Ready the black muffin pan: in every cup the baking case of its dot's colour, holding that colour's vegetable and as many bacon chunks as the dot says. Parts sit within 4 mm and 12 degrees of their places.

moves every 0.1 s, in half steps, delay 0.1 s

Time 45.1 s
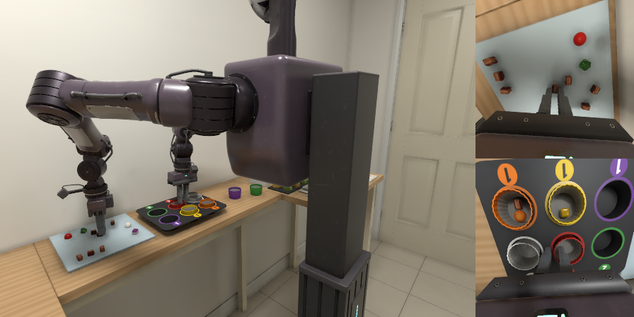C513 R440604492495600496430494429014e510507514 L384608440500600500459500591011e409500380

R503476500 L504482501
R503462500 L509466503500496500500
R504454501500500500504 L519454507500488500500
R510460504 L539450517500470500500
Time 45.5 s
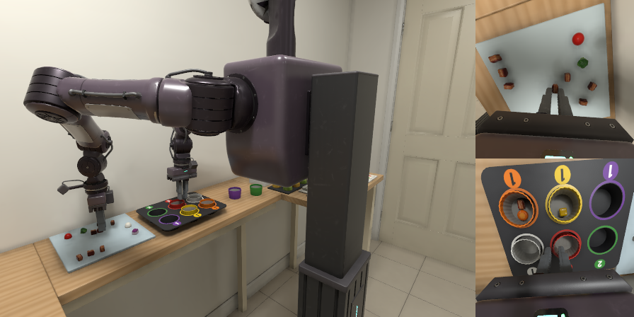C513 R440598492495600496430493429014e510505514 L385603441500600500456500590011e410499379

R520472511 L563454527500450500500e502488507
R540484525 L583462540500432500500e502494521
R565494542497498500500e552488538 L599474550500420500500e502504532
R588500559 L606488551500412500500e502516544
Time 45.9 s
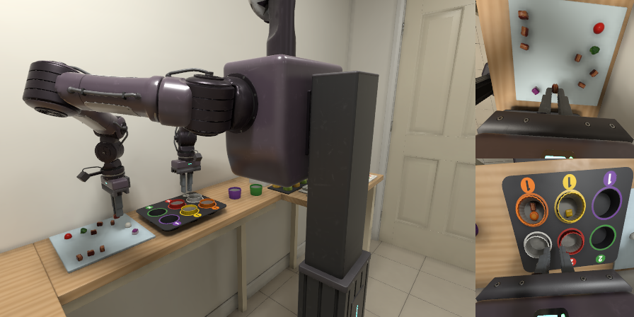C513 R446593496495600496431494428018e515501518 L399595448500600501424499565011e410496379

R603498568500498500500 L606496551499412499500e506510555
R611500570500496500500 L606498551499412499500e509506563
R609498571500496500500 L606498551500410500500e516496573
R609498571 L604500550500410500500e519496573
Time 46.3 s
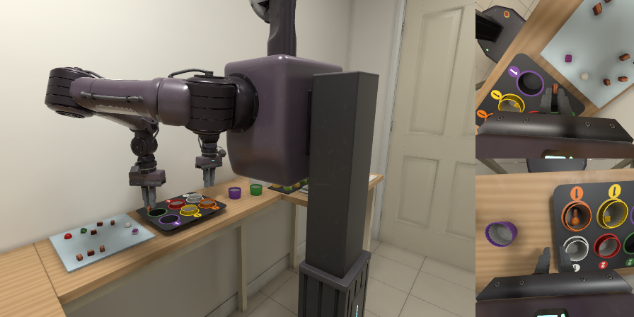C513 R468593511495600495432493427018e536498529 L422594459500600500400500504011e411497390

R608500570501498499500 L603500548500412500500e523498574
R599502564500496500500 L597500546500418500500e526502572
R588504556 L583504538500428500500e527514564
R562506540 L557510527501448499500e519520543
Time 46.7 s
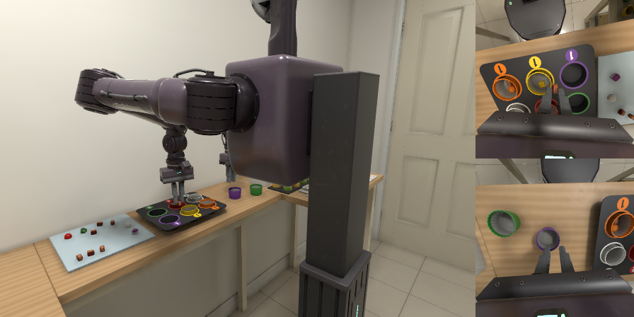C513 R490594526495600494434492425018e560498533 L444594470499600499417499444011e416497406

R534508522 L533512515501470499500
R513508507 L513510504501486499500
L503506497
R500502497501500499500 L500502497
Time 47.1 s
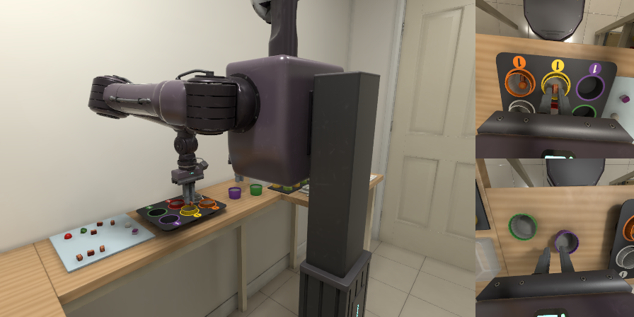C513 R497596531495600494434492425018e570499533 L451597473500600500430500428011e419500412

hold
hold
hold
hold
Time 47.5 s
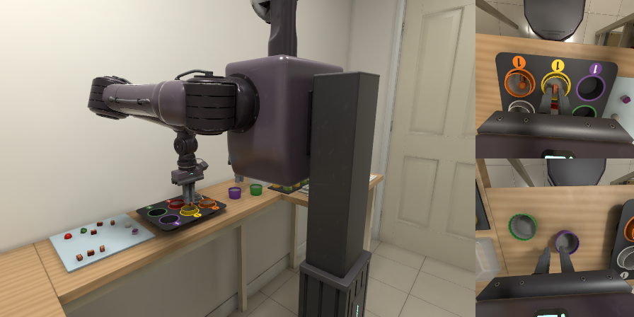C513 R497596531495600495434493425018e569499533 L451597473500600500430500428011e419500412

hold
R497498494 L497500494
R497496492 L496500493
hold
R498498496
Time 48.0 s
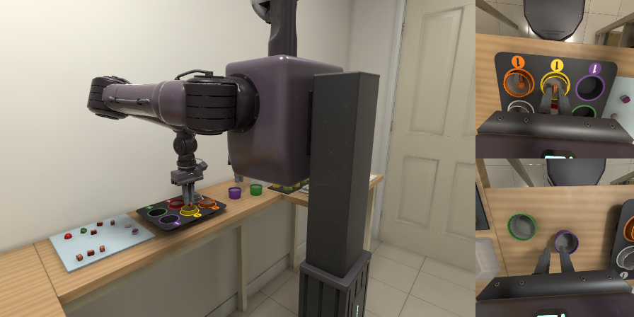C513 R497596530495600495434493425018e569499533 L450597473500600500430500428011e419500412

hold
hold
R500500497 L500508497
R500502497 L500518497
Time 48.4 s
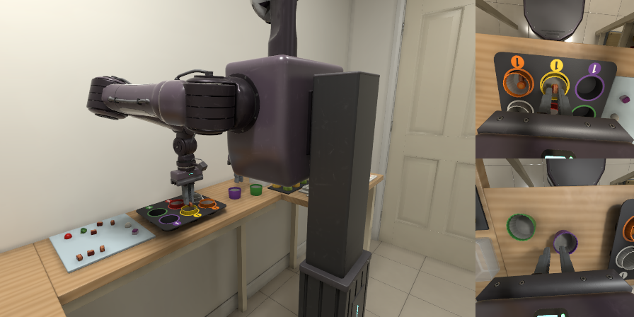C513 R497596530495600495434493425018e569499533 L450597473500600500430500428011e419500412

R500508497 L501528496
R500514497 L500534497
R500520497 L500532497
R501522496 L501524499
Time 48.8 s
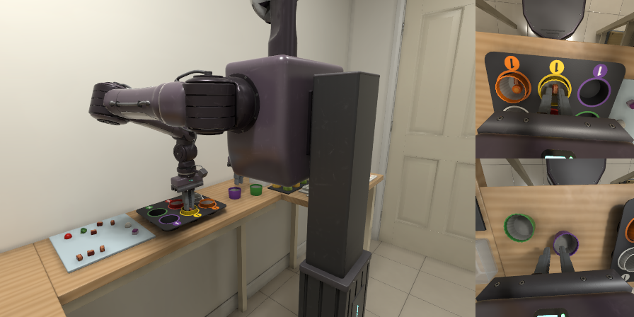C513 R496599530495600495434493425018e568500533 L450604473500600500430500428011e419505413

R501524496 L500514497
R500524497500498500482 L500508497501500501504
R500518497
R498508496
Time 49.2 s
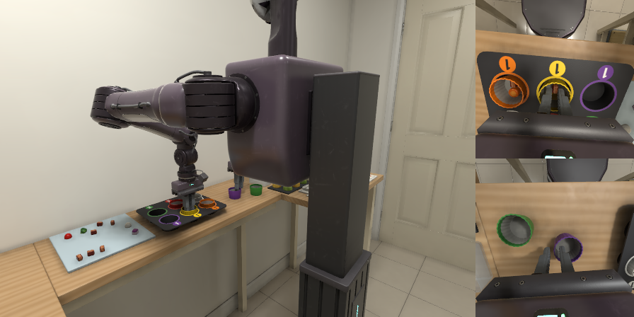C513 R497604530496600494435493425018e567502533 L450607473500600500430500428011e420506413

R500502497
hold
hold
hold
hold
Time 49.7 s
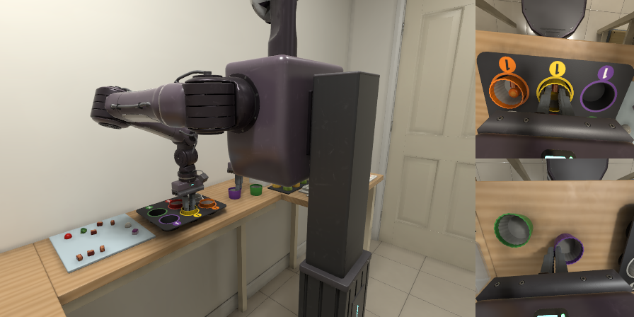C513 R496605530495600494435493425003e566503533 L450607473500600500430500428015e420506413

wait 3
R503500497
hold
hold
L500488497
L501476496
L501462496
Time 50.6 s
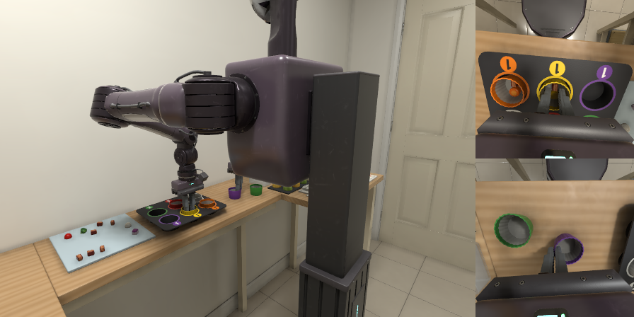C513 R496605530495600494435493425003e566503533 L450605473500600500430500428015e419506413

L500454497500500500514e498474496
Re492498500 L493460496e498472496
L484470490
L460484481
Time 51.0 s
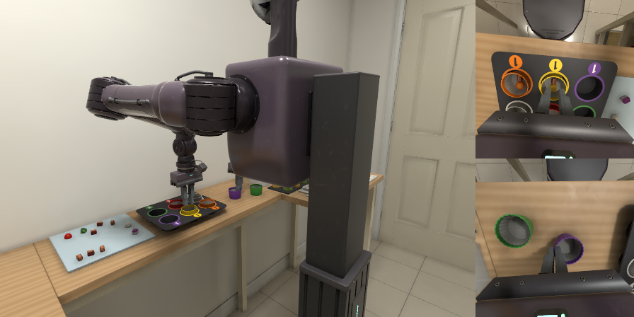C513 R497605530496600494435493425003e566503533 L449597472500600500430500428015e419501411

L433496469
L406498460
L390500453
L383500449e482490438
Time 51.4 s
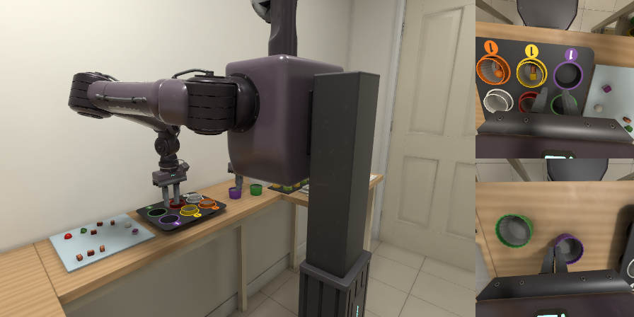C513 R497605530495600494435493425003e566502533 L433596466500600500430500428029e414499402

L384500450e487486447
L393502456
L407508458
L433516469
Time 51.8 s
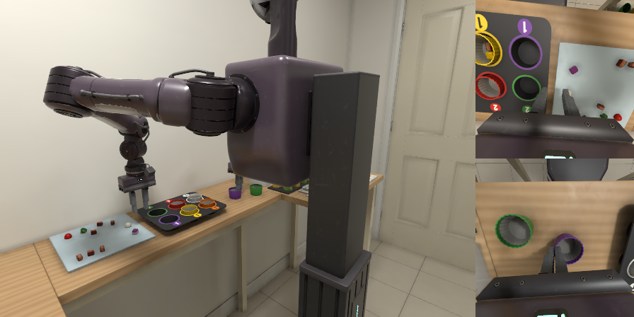C513 R497605530496600494435493425003e566503533 L408596456500600500430500428029e411497389

L463520481
L484516490
L497512497
hold
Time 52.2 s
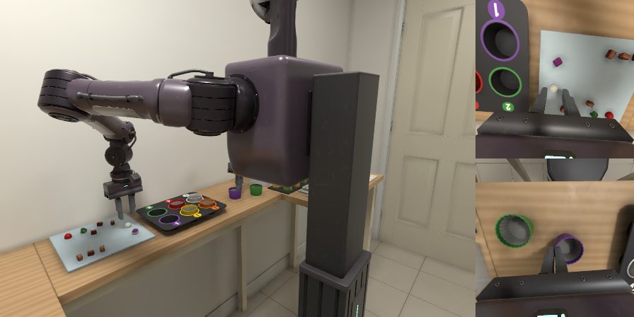C513 R497605530496600494435493425003e566502533 L400600452500600500430500428029e410499386

hold
hold
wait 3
L503498500
hold
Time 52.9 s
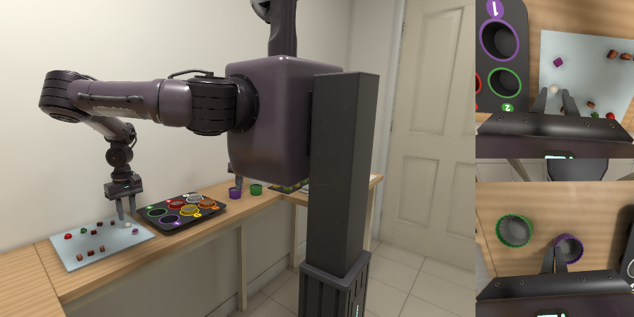C513 R497605530496600494435493425003e566502533 L401601453500600500430500428029e410500386

hold
L500500497
L500502497
L501510499
L503520500500500500497
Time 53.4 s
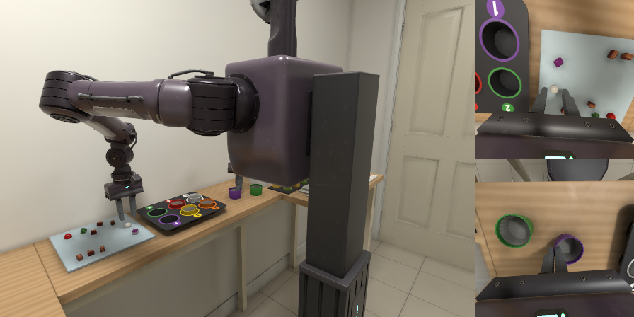C513 R497605530496600494435493425003e566502533 L401601453500600500430500428029e410500386

L503528500
L503530497
L503524497
L501514499500500500496
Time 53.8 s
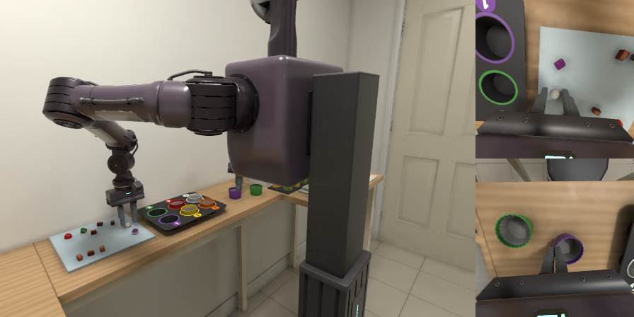C513 R497605530496600494435493425003e566502533 L401608453500600500430500428026e410503388

hold
L501500499500500500497
hold
L500498497500500500497
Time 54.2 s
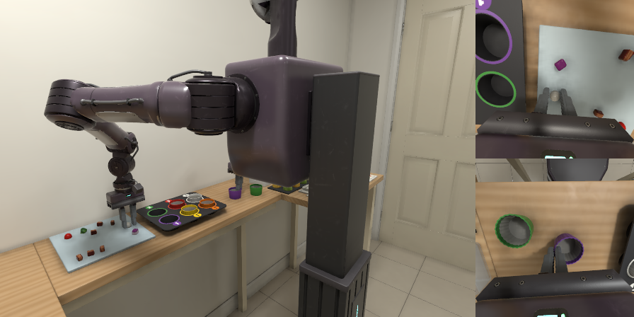C513 R497605530496600494435493425003e566502533 L401609453500600500430500428022e410504388

L500498497
hold
L501500499500500500497
hold
L501498499500500500496
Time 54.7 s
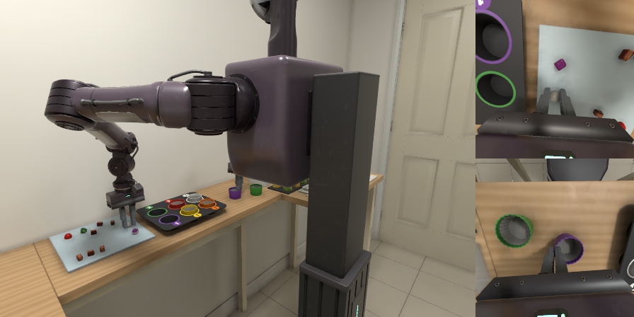C513 R497605530496600494435493425003e566502533 L401609453500600499430500428018e410504389

L501496499501500501509
L501490499
L501480499500500500497e500488503
L506466503500500500496e503482508
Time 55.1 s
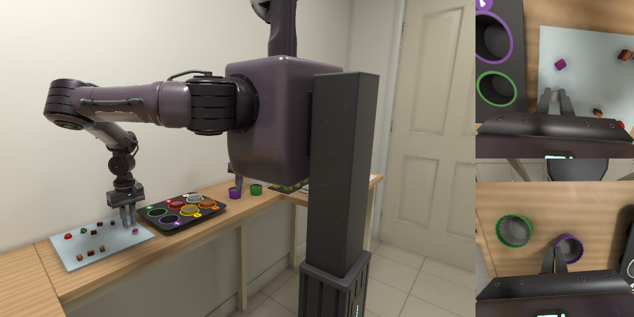C513 R497605530496600494435493425003e566502533 L401608453500600500430500428017e410504388

L514456511500500500509e502478507
L533450529e506480525
L554452551e511484546
L572464572e519492570
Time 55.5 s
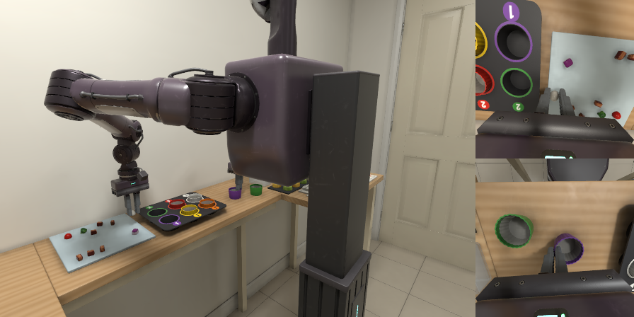C513 R497605530496600495435493425003e566502533 L408597460500600500430500428017e411498392

L587476588e528494587
L594488593
L593494591
L593498591501500499500
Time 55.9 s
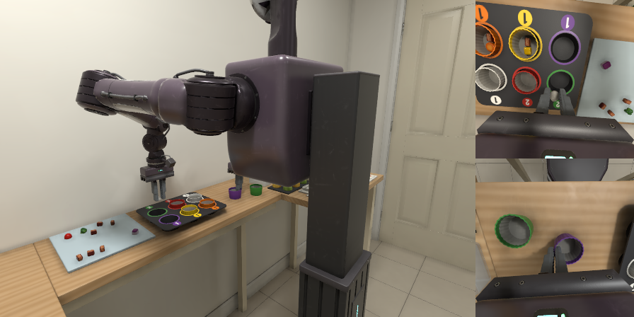C513 R497605530496600494435493425003e566502533 L425594477499600499430499428018e416497406

L591500590e563512593
L585502581e569508587
L574504573
L551508551
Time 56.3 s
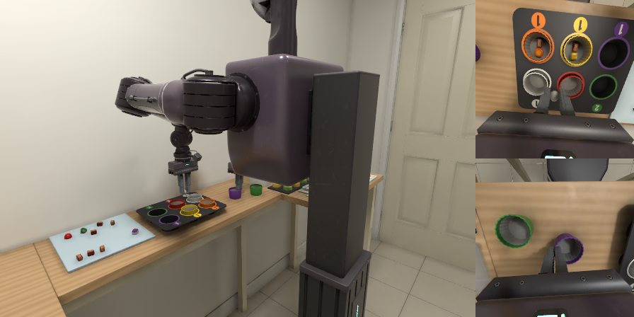C513 R497605530496600494435493425003e566502533 L444594497500600500430500428018e429500426

L530514526
L510508510
L503506500
hold
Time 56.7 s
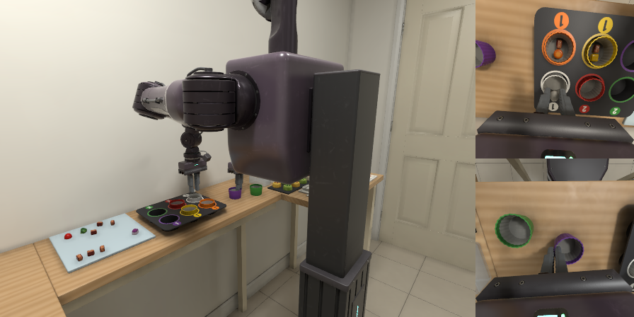C513 R497605530496600494435493425003e566501533 L450596503500600500430500428018e438503434

hold
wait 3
L498498493
hold
hold
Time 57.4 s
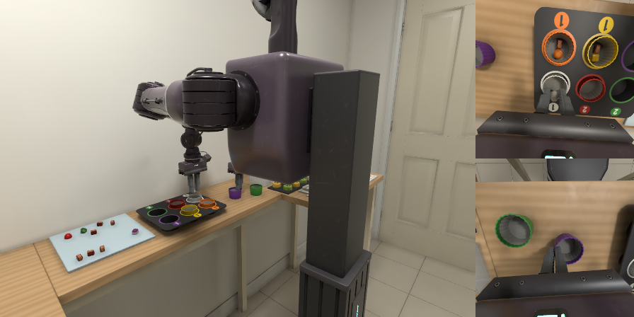C513 R497605530496600494435493425003e566501533 L450597503500600500430500428018e437503434

hold
L500510497
L500522497
L500532497
